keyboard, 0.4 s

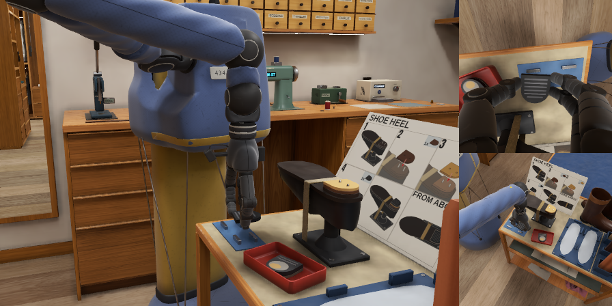R 28 345 916, 0 100 3, -19 -3 98, 51, tips 0 -37 176, 15 37 177, -15 37 178. Camera 416, 0 22 98, 100 0 0

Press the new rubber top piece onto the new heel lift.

> d50 r77 s17 e36 x15
